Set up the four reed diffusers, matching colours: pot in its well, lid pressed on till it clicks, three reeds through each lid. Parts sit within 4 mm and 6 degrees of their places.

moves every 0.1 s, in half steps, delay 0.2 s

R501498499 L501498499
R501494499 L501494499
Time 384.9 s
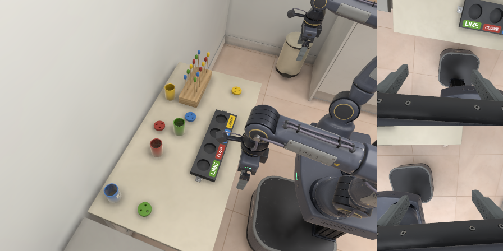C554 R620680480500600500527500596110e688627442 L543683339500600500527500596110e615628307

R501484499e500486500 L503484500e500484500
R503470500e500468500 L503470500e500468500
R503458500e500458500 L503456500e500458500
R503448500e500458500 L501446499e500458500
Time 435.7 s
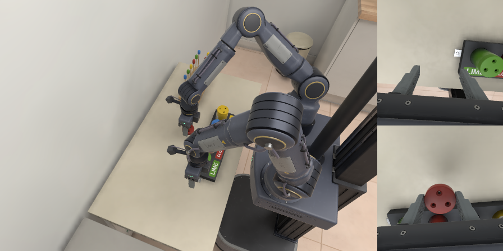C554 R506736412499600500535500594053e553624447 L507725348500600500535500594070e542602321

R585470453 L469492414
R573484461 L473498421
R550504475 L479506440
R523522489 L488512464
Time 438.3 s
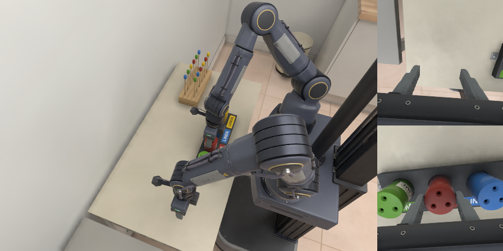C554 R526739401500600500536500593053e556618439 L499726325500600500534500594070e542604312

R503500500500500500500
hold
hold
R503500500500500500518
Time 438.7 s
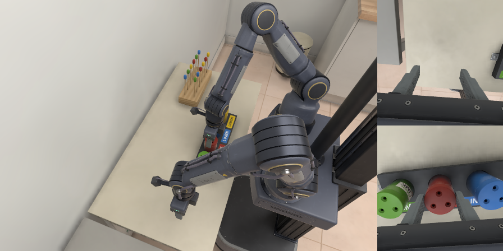C554 R526739401500600500536500593053e556618439 L498726325500600500535500594070e543604312

L503500500
hold
hold
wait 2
R503496503
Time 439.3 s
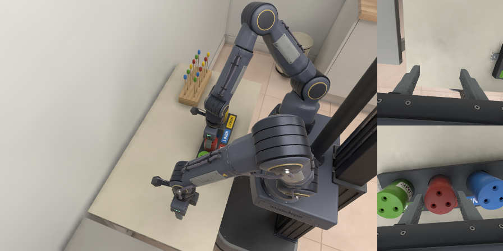C554 R526739401500600500536500593071e556618438 L498726325500600500534500594070e543604312

R501480504
R500460508
R493448534
R489446562
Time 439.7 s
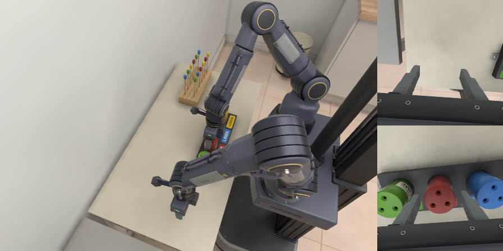C554 R526736402500600500536500593071e558616440 L498726325500600500534500594070e543604312

R485450583
R481456594
R480462598
R481466597500498500500
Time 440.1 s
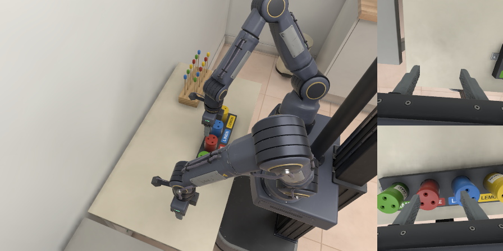C554 R523726415500600500536500593071e568612453 L498726325500600500535500594070e543604312

R480468598
R480470598e528504545
R478470600e526506542
R478470600e521508535
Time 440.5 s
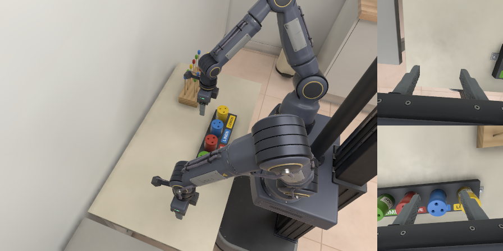C554 R518718436500600500535500594071e576611463 L498726325500600500534500594070e542604312

R481472597
R481474600
R481480591
R483488584
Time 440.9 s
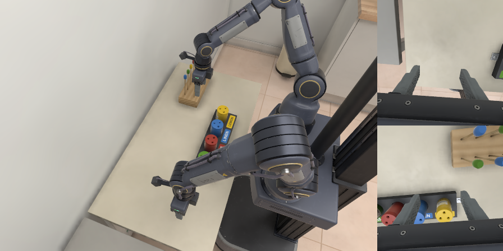C554 R513712458500600500535500593071e580613470 L498726325500600500534500594070e543604312

R488502558
R496512528
R500510508
R501504501
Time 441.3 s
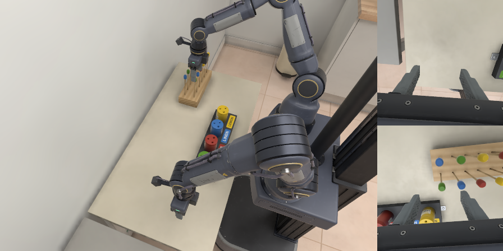C554 R510711473500600499536500593071e579616473 L498726325500600500535500594070e543604312

hold
R501500499500498500500
hold
hold
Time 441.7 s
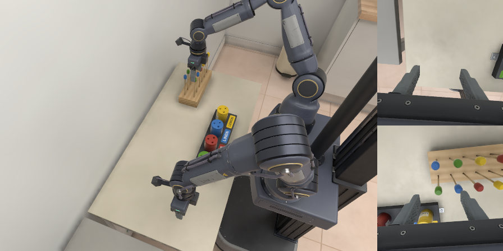C554 R510712474500600500535500594071e579616473 L498726325500600500535500594070e543604312

hold
hold
R501498499
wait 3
R501498499500500500460
R501498499500500500460
R503498500500500500460
R503498500
R503498500501500501467
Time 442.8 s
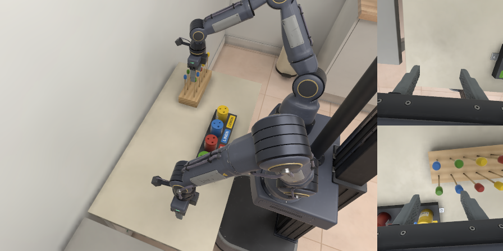C554 R510712474500600500535500594066e579616473 L498726325500600500535500594070e543604312

hold
hold
hold
hold
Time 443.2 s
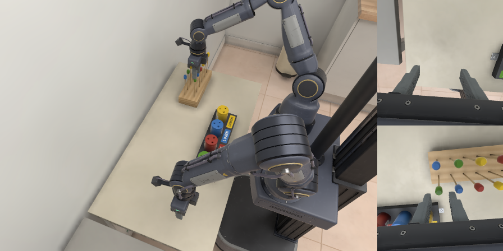C554 R510712474500600500535500594030e579616473 L498726325500600500535500594070e543604312

hold
R501504499
R499512499
R497520497
R499528499
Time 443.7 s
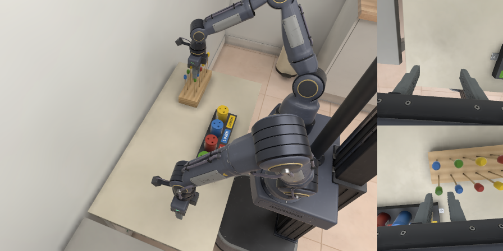C554 R510713474500600500535500594025e578617473 L498726325500600500534500594070e543604312

R501530499
R503526500
R503516500
R503508500
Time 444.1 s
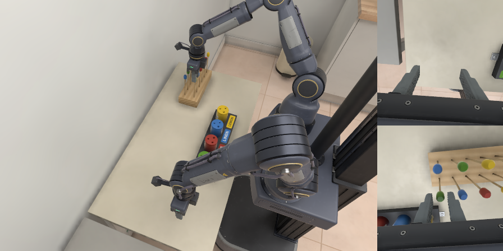C554 R509719473500600500535500594025e576619474 L498726325500600500535500594070e543604312

hold
hold
R501498499
R501498499500500500485
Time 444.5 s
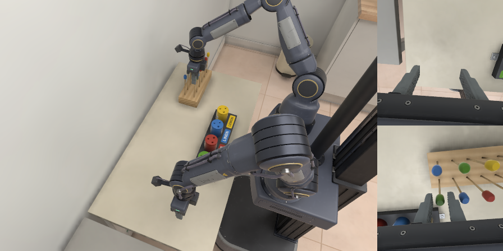C554 R509721473500600500535500594025e575619474 L498726325500600500534500594070e543604312

hold
hold
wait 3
R503486500
R503462500
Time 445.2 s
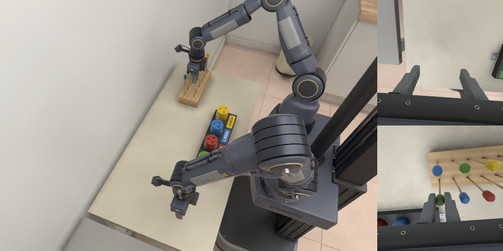C554 R509721473500600500535500594014e575619474 L498726325500600500534500594070e543604312

R503438494
R505422485500498500500
R506424459500496500500
R510442425500494500500e516476476
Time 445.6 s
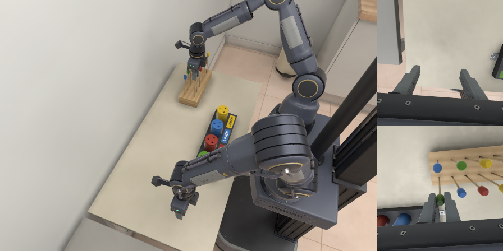C554 R509712473500600500535500594014e580615472 L498726325500600500535500594070e543604312

R513464400500492500500e506480475
R515476390500492500500
R514480389500492500500
R514482389500492500500
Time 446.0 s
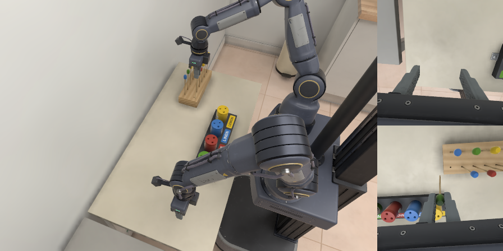C554 R511701456500600501530499595014e582609466 L498726325500600500534500594070e543604312

R514482389499492499500
R514482389499490499500
R515482390500490500500
R515482390499492501500
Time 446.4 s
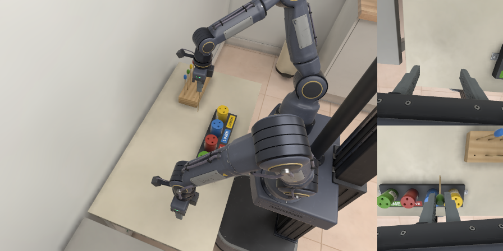C554 R514697432500600501524499597014e580607458 L498726325500600500534500594070e542604312

R513482391499492501500 L503498500
R512480390500492500500
R513480391500492500500e467506456
R513482391500492500500
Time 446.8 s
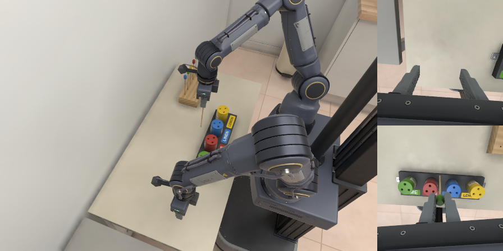C554 R516693408499600501517499598014e575606449 L498726325500600500534500594070e542604312

R515486393500492500500
R513492400499492501500
R511506424
R507524458
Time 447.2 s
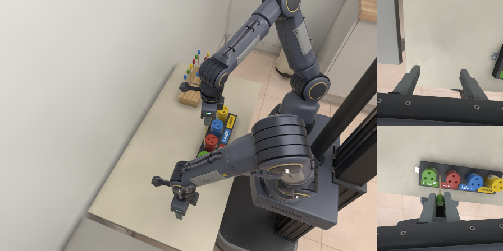C554 R519690384500600502512499599014e568607437 L498726325500600500535500594070e543604312

R505526485500498500500
R503512497
hold
hold
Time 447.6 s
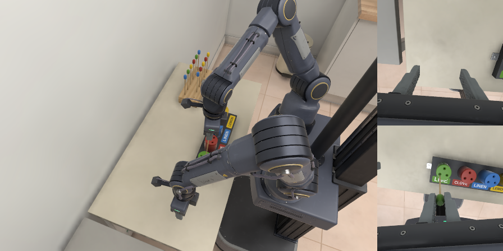C554 R520694376500600501510499600014e566609433 L498726325500600500534500594070e543604312

hold
hold
R503500503
R504500504
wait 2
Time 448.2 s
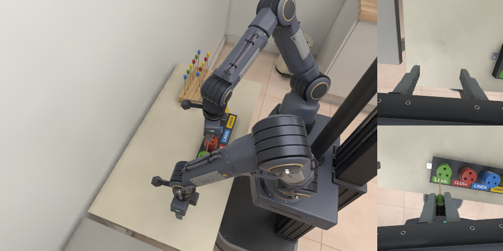C554 R520694376500600501509499600014e566609433 L498726325500600500534500594070e543604312

hold
R501508501
R501518501499500499500
R503532503
R503546503
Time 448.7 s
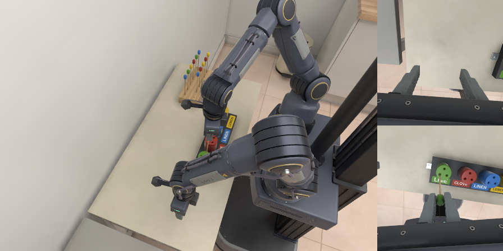C554 R520695376500600501509499600014e565609433 L498726325500600500535500594070e543604312

R503560503
R501566501
R501564501
R503552500e476522495
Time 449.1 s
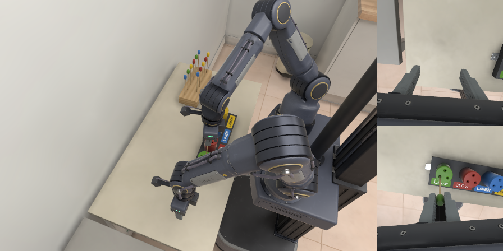C554 R519706376500600501509499600014e560613432 L498726325500600500535500594070e543604312

R504536502
R504522502
R501510501
hold
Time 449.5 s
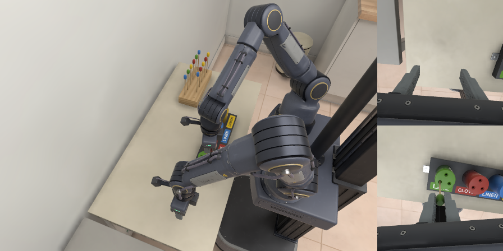C554 R520717376500600501509499600014e557616430 L498726325500600500534500594070e543604312

hold
hold
R503498503500500500511
hold
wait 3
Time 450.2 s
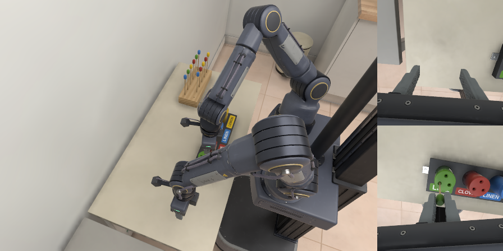C554 R519718376500600501509499600014e557616430 L498726325500600500534500594070e543604312

hold
R503488500
R503466500
R499452517500502500500
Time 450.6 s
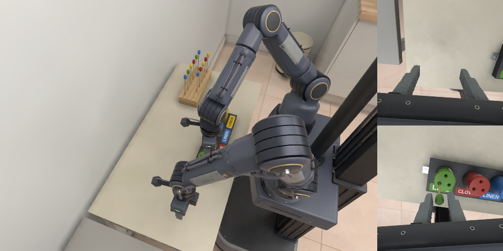C554 R519717377500600501509499600025e557616431 L498726325500600500535500594070e543604312

R494452549500504500500
R489464579500506500500
R487478600500506500500
R485488610500508500500
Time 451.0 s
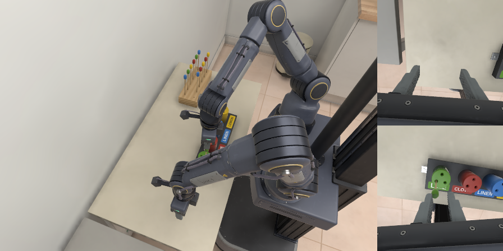C554 R518708383500600501511499599025e562612438 L498726325500600500535500594070e543604312

R484496611500508500500
R484498611500508500500
R484500611500506500500e522504556
R485502610500506500500e521506554
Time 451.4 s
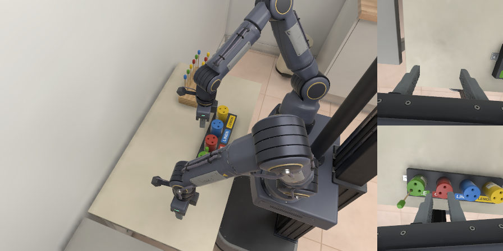C554 R514706406500600500517500599025e569610450 L498726325500600500535500594070e543604312

R485502610501508501500
R485502610501508501500
R482502613500508500500
R482502610500506500500
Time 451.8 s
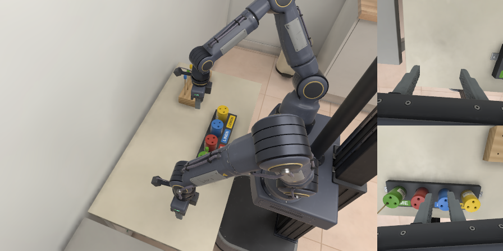C554 R510707430500600500522500598025e574611461 L498726325500600500534500594070e542604312

R485502610501506501500
R485502613501508501500
R484502608500508500500
R482508610500508500500
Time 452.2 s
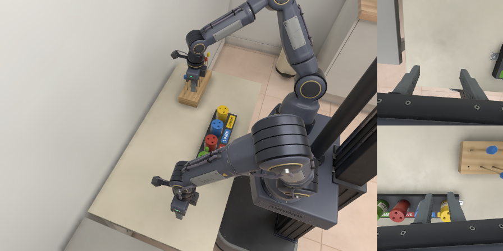C554 R506708454500600500527500596025e576614468 L498726325500600500534500594070e543604312

R484512608500508500500e492536538
R485520599501506501500
R490532583501506501500
R492542556
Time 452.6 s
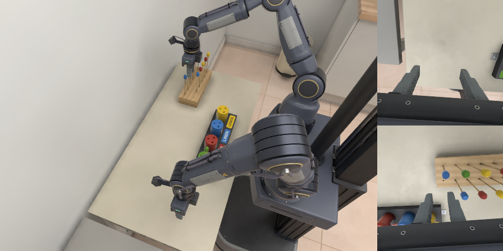C554 R502710478500600499533500595025e574621476 L498726325500600500534500594070e543604312

R498550524
R500540503
R501518499
hold
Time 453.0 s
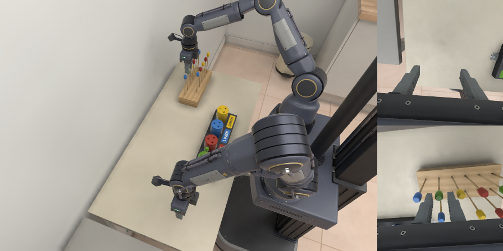C554 R501720488500600500534500594025e571627479 L498726325500600500535500594070e543604312

hold
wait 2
R502498496
hold
hold
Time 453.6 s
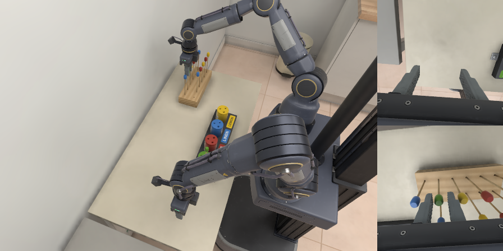C554 R501721488500600500535500594025e571627479 L498726325500600500535500594070e543604312

hold
R501498499500502500485
hold
R501498499500500500500
hold
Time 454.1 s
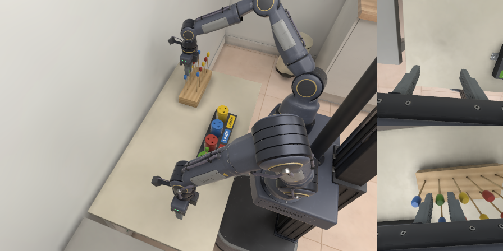C554 R501721487500600500535500594025e571627479 L498726325500600500535500594070e543604312

hold
hold
R503486500
R503464500
R503440494
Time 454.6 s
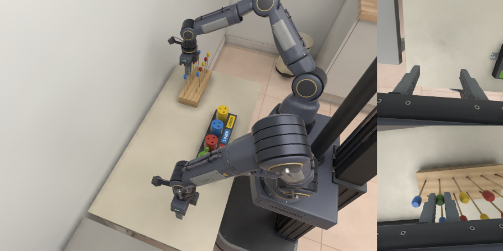C554 R501720487500600500535500594014e571627479 L498726325500600500534500594070e543604312

R503424486500498500500
R507426463
R511446430
R514464404500498500500
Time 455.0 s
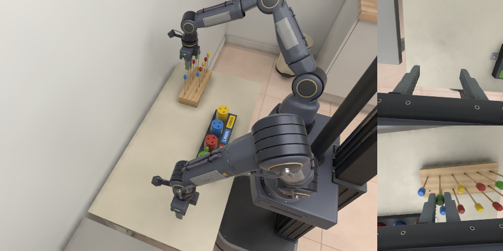C554 R501707485499600500534500594014e575620475 L498726325500600500534500594070e543604312

R516476394
R518480393499498499500e505478473
R516482392499498499500e501484475
R516484392
